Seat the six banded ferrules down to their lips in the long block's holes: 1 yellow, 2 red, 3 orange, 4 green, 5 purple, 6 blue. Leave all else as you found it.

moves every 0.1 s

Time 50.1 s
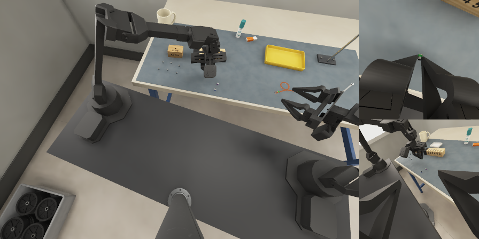C566 R588604317438540568574500568066 L533647382501599512600499502009

L506493489462479500500
L510485488460482498500
L512478489459485496500
L514468492459488494500
L513465495461491492500
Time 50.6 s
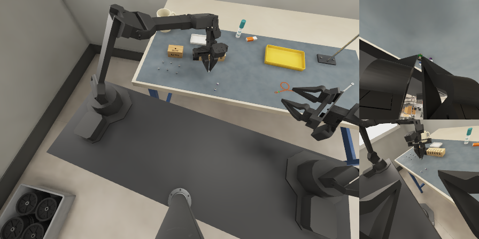C566 R588604317438540568574500568066 L536644377504593464597505523009

L509478498471494493500
L505498499482496495500
L503519500
L503532499
L502535499499500499500
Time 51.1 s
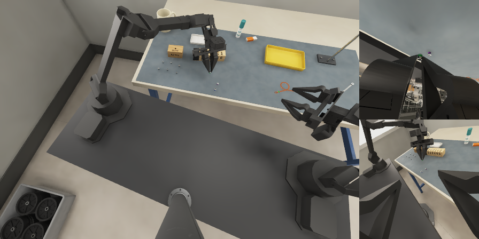C566 R588604317438540568574500568066 L538646376511581442596507527009

L501529500
L501519499
L501511499
hold
hold
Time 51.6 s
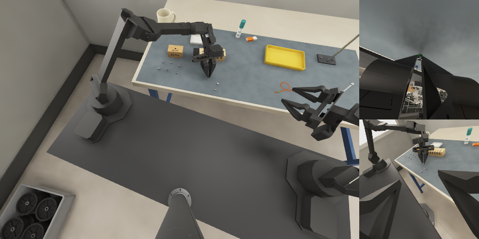C566 R588604317438540568574500568066 L537654376510581442596507527009

hold
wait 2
L503499497
L504501495
L504503495
L503503495
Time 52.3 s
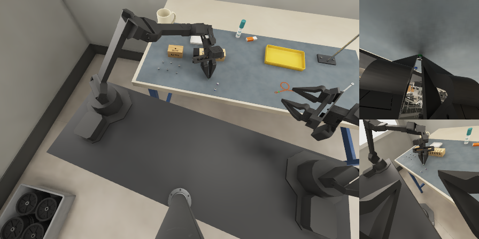C566 R588604317438540568574500568066 L538655376510581442596507527009

L503501497499500498500
L502502497
hold
hold
L502502497501500499513
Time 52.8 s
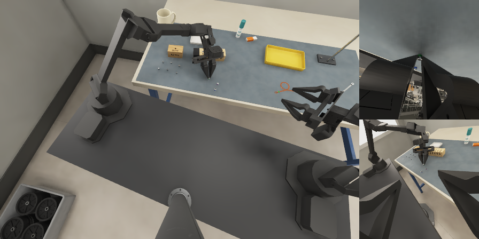C566 R588604317438540568574500568066 L538655376512580441596506527009

hold
hold
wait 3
L502487499501501499500
L504466500502501497500
L505451501503501497500
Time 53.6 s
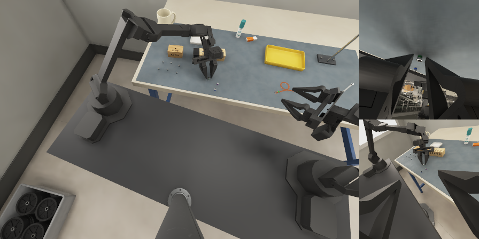C566 R588604317438540568574500568066 L538656376511580441596507528022

L506442502
L506442502504501494500
L505449502
L504459501
hold
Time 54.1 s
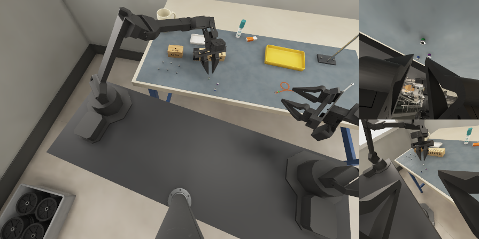C566 R588604317438540568574500568066 L538646376510580441596508527022

hold
hold
hold
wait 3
L504469502508505494500
L504465504513510492500
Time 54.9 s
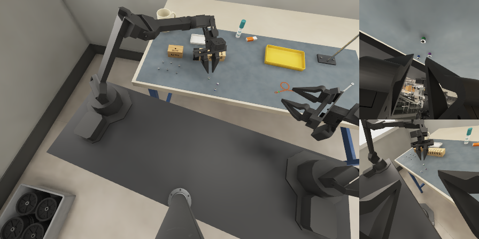C566 R588604317438540568574500568066 L538645376509582443596507525022

L506462504519516489500
L507460504523520487500
L506462503525523486500
L506466502525524487500
L507470502526525487500
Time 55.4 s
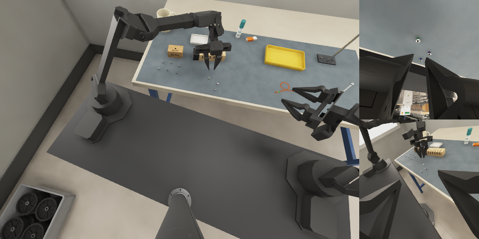C566 R588604317438540568574500568066 L539641378504593465600495497022

L507476502526525487500
L507480502526526486500
L506482501526526486500
L505483501526526486500
L504484500526526486500
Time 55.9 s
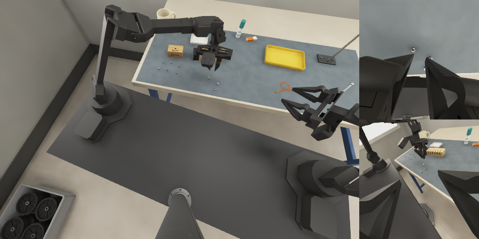C566 R588604317438540568574500568066 L540643378508599494591490460022

L504485500526526486500
L504485499526526486500
L504486499526526486500
L504487499525526486500
L503489499521522488500
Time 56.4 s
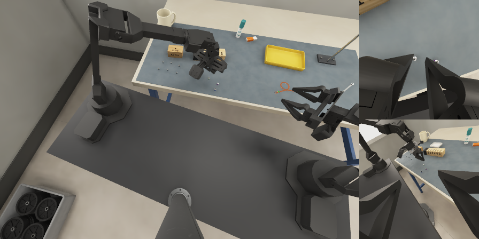C566 R588604317438540568574500568066 L540646378522595520570498429022

L503492499517518490500
L501500498511511494500
L501506498506506497500
L501503499
L501500499
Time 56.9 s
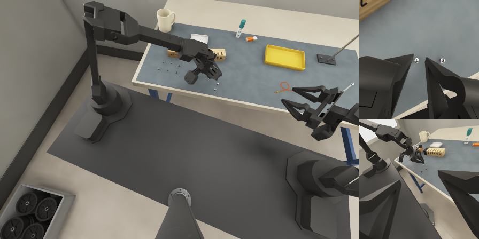C566 R588604317438540568574500568066 L540650378529592527561504421022

hold
hold
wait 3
L501499501
L499502502
L499505503
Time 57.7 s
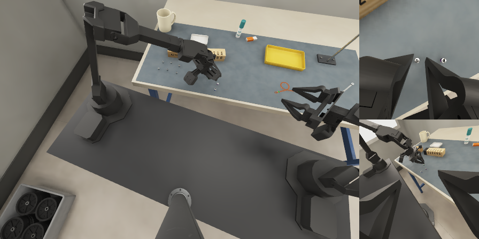C566 R588604317438540568574500568066 L539651378529592527561504421022

L499506503
L500506503
L500504502
hold
hold
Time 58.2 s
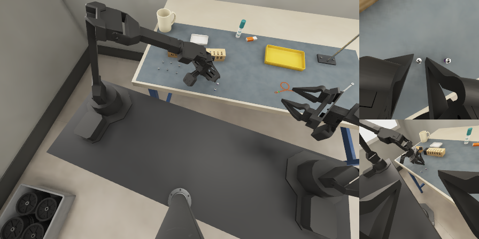C566 R588604317438540568574500568066 L539654378529592527561504421022

hold
L501498502
hold
L501500502
L501501501
L501501501
hold
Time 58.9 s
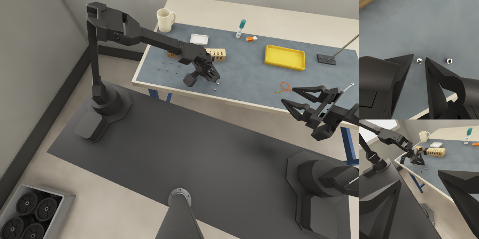C566 R588604317438540568574500568066 L539655378529592527561504421022

L501499501
hold
L501498501500500499478
hold
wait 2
L503488502501500498500
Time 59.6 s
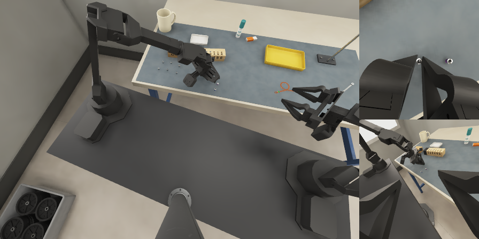C566 R588604317438540568574500568066 L539655378529592527561504421009

L506470503501500496500
L507459503502500494500
L508453503
L508454503
hold
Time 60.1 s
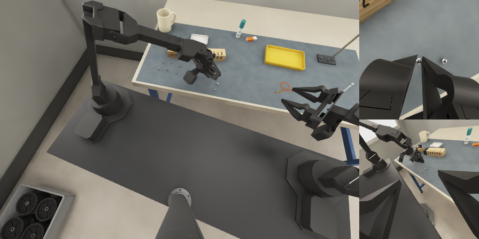C566 R588604317438540568574500568066 L539651379529591528561505421009

L506469502
hold
hold
L506464504501499494500
L506455507501498494500
L508441517500496493500
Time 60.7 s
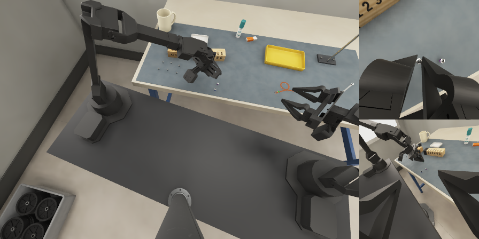C566 R588604317438540568574500568066 L539648379529592528562504421009

L509435529499493492500
L511446544498490493500
L513463556497488495500
L515478565496488495500
L515494568496488497500
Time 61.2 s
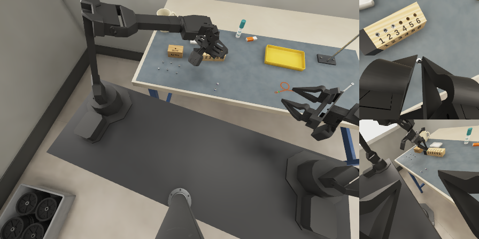C566 R588604317438540568574500568066 L542634392530591528569500428009

L514500567497489496500
L513503561498491497500
L509511544
L504518526499497499500
L503516511
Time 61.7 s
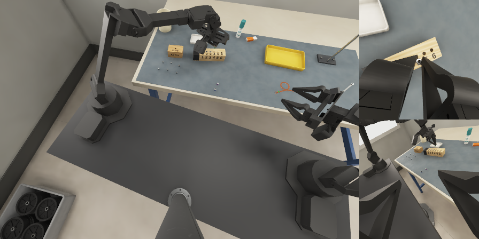C566 R588604317438540568574500568066 L546640414527592528578496437009

L504509505
L503502503
L502499502
hold
hold
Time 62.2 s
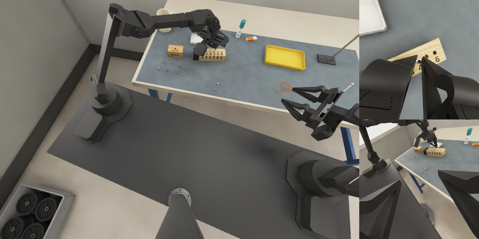C566 R588604317438540568574500568066 L547643415528592527577495437009

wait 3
L501498500
L502499499
L502500498
L502500498
hold
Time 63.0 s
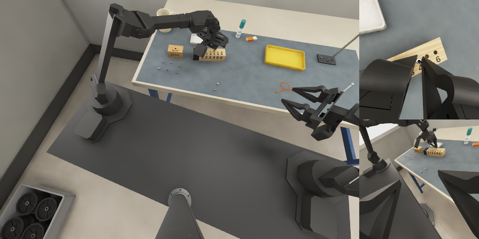C566 R588604317438540568574500568066 L547644415528592527578495437009

hold
hold
hold
L501497500
L501498500
hold
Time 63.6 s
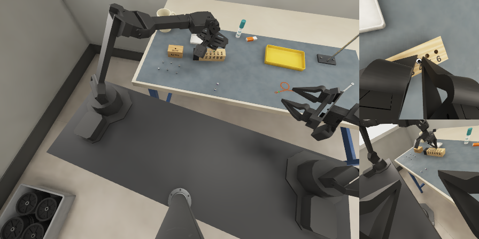C566 R588604317438540568574500568066 L547645414528592527578495437009

L502499500
L502500500
L501501500
L501501500
L501501500
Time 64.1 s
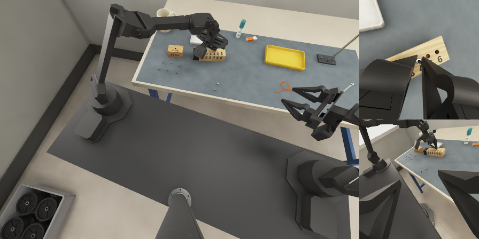C566 R588604317438540568574500568066 L547646414528592528578495437009

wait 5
L503485501501500497500
hold
hold
hold
L503485501502500497510
L503485501502500497508
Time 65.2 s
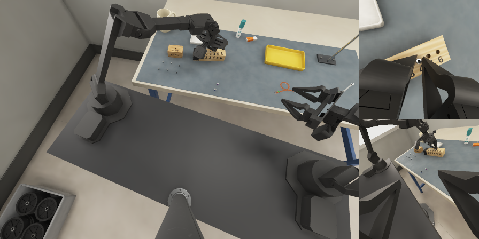C566 R588604317438540568574500568066 L547647414529592527578495437018

L502485502
hold
L502482502
L502473502502500496500
L502465499503500494500
L502460492503501495500
L502456480503502495505
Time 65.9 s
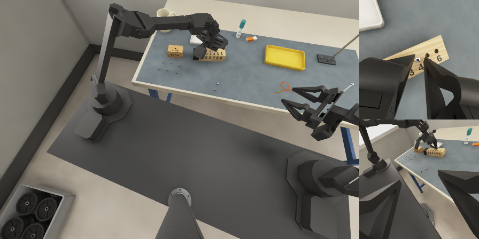C566 R588604317438540568574500568066 L547645413529592528577495437017

L505457461504506496500
L507461445505510496500
L509466433505514497500
L510470428506516497500
L509474426505517498500
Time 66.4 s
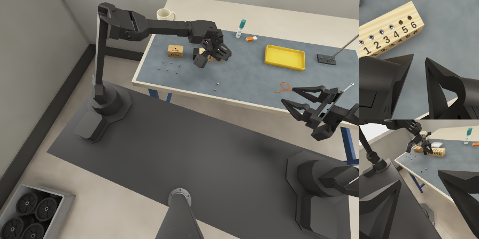C566 R588604317438540568574500568066 L549641392531591527568499426022

L507480431505515498500
L506489445504512498500
L504498459503508499500
L503505469502506499500
L502510476502505499500
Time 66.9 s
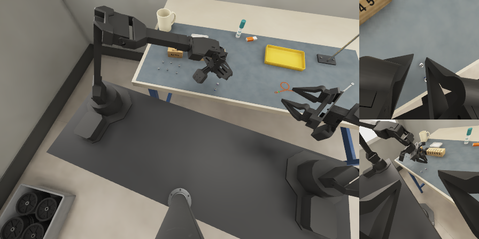C566 R588604317438540568574500568066 L550645373531592525557503418022

L501516483
L500519490501502499500
L499518495
L500512498
hold
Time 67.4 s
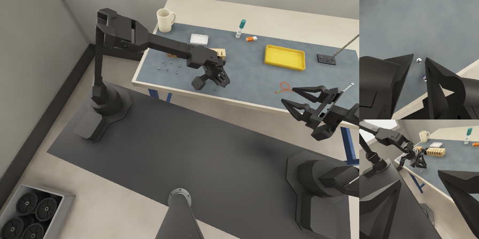C566 R588604317438540568574500568066 L549652370532591525555504417022

hold
hold
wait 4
L502500499
L502503499
L502504498
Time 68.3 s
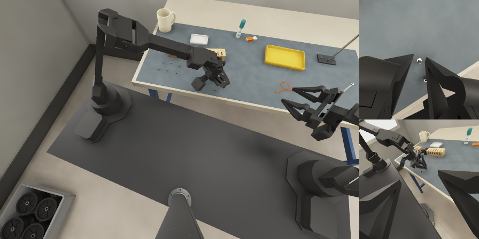C566 R588604317438540568574500568066 L549653370532591525555504417022

L501504498
hold
hold
L502499499
L502498499
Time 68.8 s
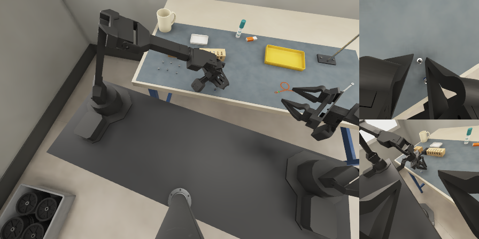C566 R588604317438540568574500568066 L549655370532591525555504417022

L502498499500500499478
hold
hold
L502496499
L504486499500500497500
L507467500501500495500
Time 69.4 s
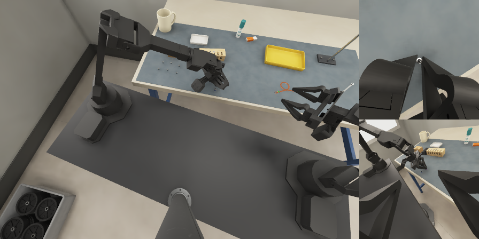C566 R588604317438540568574500568066 L549655370531592525555504417009

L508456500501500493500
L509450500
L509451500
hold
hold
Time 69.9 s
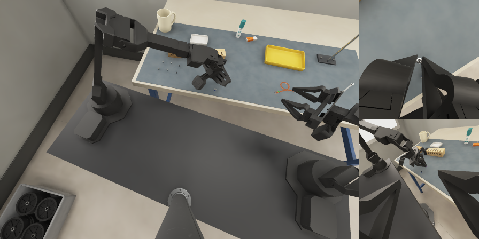C566 R588604317438540568574500568066 L550650370532591526555504417009

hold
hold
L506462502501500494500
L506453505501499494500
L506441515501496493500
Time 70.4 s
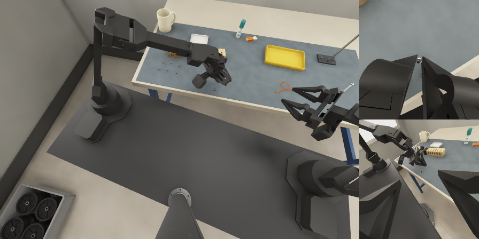C566 R588604317438540568574500568066 L550647370532591526556504417009

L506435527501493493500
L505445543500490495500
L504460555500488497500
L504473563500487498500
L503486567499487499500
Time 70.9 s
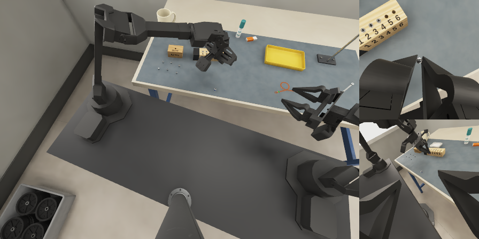C566 R588604317438540568574500568066 L551635387529591530566503425009

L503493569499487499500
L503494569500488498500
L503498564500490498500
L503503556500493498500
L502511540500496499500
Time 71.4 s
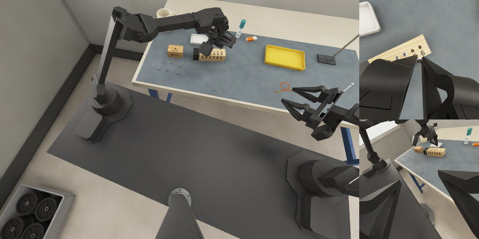C566 R588604317438540568574500568066 L552637411525591532576502435009

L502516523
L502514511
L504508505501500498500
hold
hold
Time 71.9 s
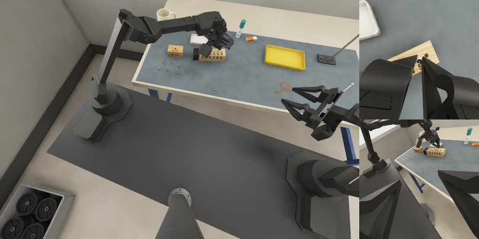C566 R588604317438540568574500568066 L552643414524592532576502435009

hold
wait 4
L501491502499499501500
L502487502496499503500
L502484502494499505500
L500485502494499505500
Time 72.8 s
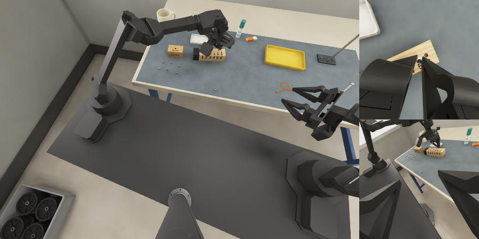C566 R588604317438540568574500568066 L552642414520594529577503436009

L499492502495500504500
L499498502
L500500502499500500500
L501498502
L501496502
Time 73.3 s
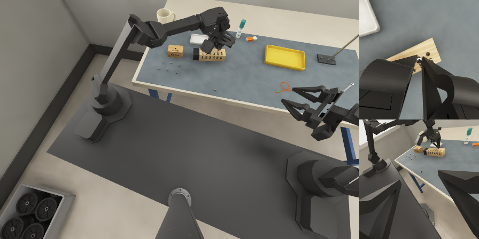C566 R588604317438540568574500568066 L551644414515596524576504436009

hold
hold
L501495502
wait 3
L501495502
hold
hold
L501496502
hold
L501497503
hold
L500497502
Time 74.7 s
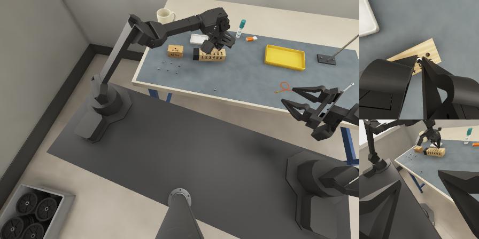C566 R588604317438540568574500568066 L552644414516596524576504436009

hold
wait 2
L501494502
L501495501
hold
L501496501
